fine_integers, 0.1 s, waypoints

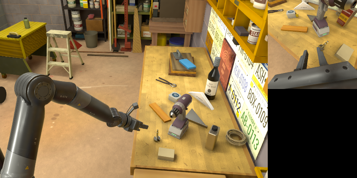R 451 539 99, 63 48 -61, 71 -67 20, 32. Camera 482 -394 939, -7 83 -55, 100 9 0
45055,53928,9876,-23966,-11820,-12918,3200

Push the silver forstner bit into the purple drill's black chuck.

44674,53693,9276,-24221,-9636,-14148,3200
